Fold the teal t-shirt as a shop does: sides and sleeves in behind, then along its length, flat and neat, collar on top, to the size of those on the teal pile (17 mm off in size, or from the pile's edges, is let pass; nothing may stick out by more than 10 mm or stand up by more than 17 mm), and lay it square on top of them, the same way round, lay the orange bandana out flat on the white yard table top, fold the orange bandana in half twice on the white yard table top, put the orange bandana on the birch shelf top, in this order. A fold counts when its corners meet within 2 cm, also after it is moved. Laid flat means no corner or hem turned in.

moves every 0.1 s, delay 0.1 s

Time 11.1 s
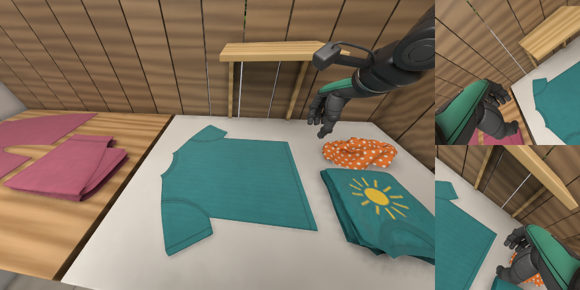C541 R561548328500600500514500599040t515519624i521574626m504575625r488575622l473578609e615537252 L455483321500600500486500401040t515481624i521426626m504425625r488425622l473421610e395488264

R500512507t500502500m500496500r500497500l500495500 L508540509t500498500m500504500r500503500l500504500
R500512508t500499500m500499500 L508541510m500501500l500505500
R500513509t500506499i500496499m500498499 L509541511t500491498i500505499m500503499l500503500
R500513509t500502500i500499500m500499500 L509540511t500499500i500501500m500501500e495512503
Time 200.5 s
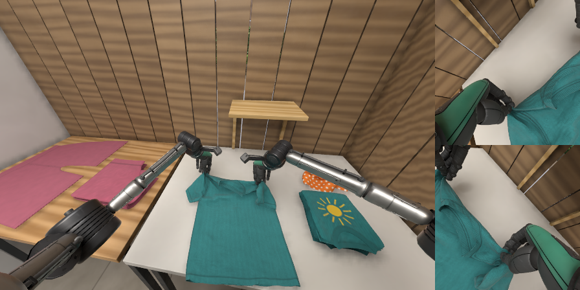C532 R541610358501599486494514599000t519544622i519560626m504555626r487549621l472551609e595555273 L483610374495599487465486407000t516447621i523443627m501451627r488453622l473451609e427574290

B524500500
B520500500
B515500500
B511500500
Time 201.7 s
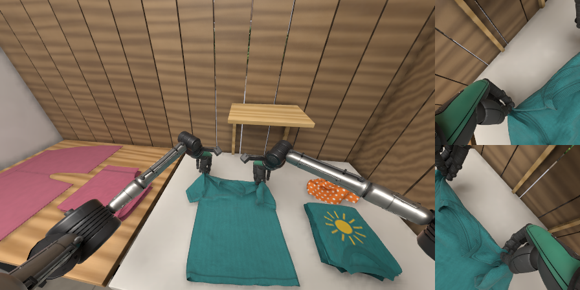C532 R541610358501599486494514599000t519544622i519560626m504555626r487549621l472551609e595555274 L483610374495599487465486407000t516447621i523443627m501451627r488453622l473451609e427574291

R501504502497500500500 L501502505498501501500
R502507504495501500500 L503505509497501501500
R502509506494501500500 L503508512496501502500
R502510507493501499500 L503510513496501502500
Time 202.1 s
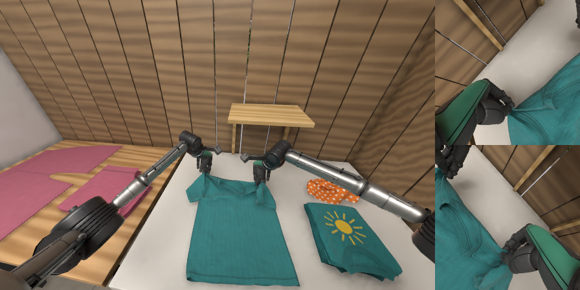C532 R541612359501598482495518598000t519544622i519560626m504555626r487549621l472551609e593555275 L484611376494599485464483408000t516447621i523443627m501451627r488453622l473451609e430573292

R502511506493501499500 L504510513496502502500
R503512505493502499500 L504512511496502502500
R502512505493502500500 L503512510496502502500
R502512505493501500500 L503513509496501502500
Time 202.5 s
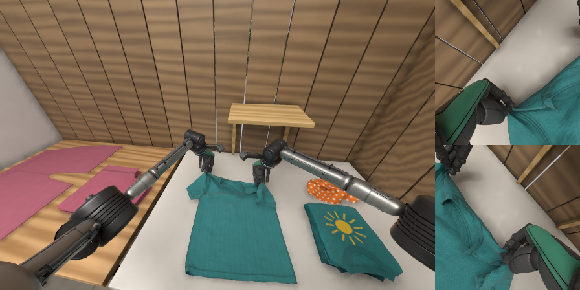C532 R542616361501596473497527596000t519544622i519559626m505555625r487549621l472551609e587556278 L485615381491597478462477410000t516447621i523443627m502451627r488453622l473451609e438568296

R502511504494501499500 L503513508496501502500
R501509503495501499500 L503512506497501502500
R501506502496500500500 L502508504498501501500
R500503500498500500500
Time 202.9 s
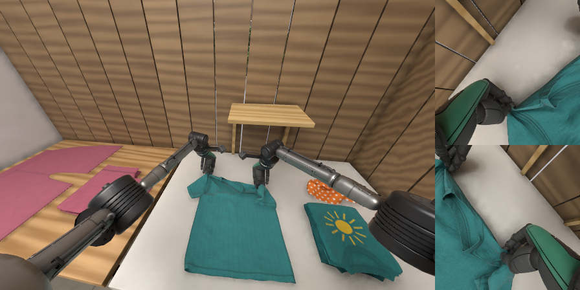C532 R543621363501593464498536593000t519544622i519559626m505555625r487549621l472551609e580556281 L486621383488595473461470413000t516446621i523443627m501451627r488453622l473451609e447563299

R500501499 L500500500
L499500500500500501500
hold
hold
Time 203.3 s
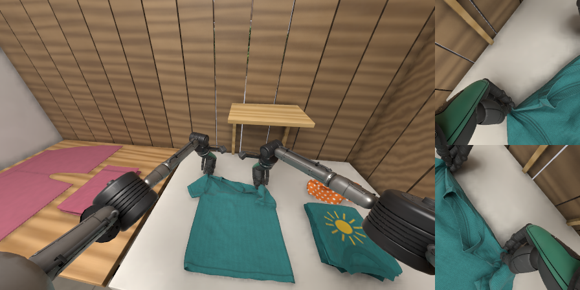C532 R543621363501593462498538593000t519544622i519559626m505555625r487549621l472551609e578556282 L487622384488595472461469413000t516446621i523443627m501451627r488453622l473451609e449562300

hold
R500499500501500500500t501527485i500478491m500490495r500502501l500501500 L500500499501500499500t504478486i496525489m503510493r500498500l499498500
R500499500503500500500t498510495i501490496m500499498r500508501l498508500 L500499499502500499500t501497497i498512495m502500497r499490501l499492501
R500499500503500500500t497490501i502502499m500509500r500516501l499514500 L499499499503500499500t500519503i499495499m501488499r498481502l499485501
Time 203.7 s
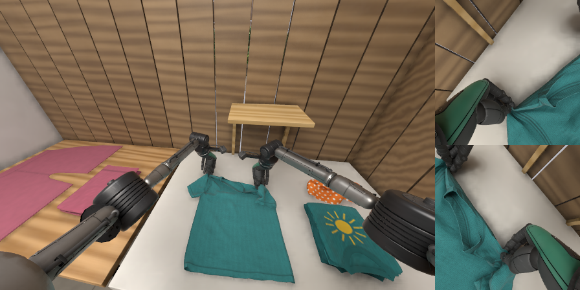C532 R543621363501593463499537593000t518545622i516559626m504555625r487550622l472552609e579556282 L487622384488595472461470413000t516446620i523442627m501450626r488452622l472450609e449562300

R500499500503500500500t497482502i504508499m500512500r500512500l500514500 L500499500503500499500t499528504i499493498m502484499r499482500l500483500
R500499500503500500500t496480502i503509499m500512500r500508499 L500500500502500498500t499532505i498488498m502484499r501489499l501490499
R500499500504500500500t498487501i502507500m500506500r500505499l501506500 L499499501502500498500t500519502i498492499m502490500r501495498l501494499
R501498502504500500500t499496500m500502500r500504500 L499498503503500499500t500505501i499497500m501496501l500496499
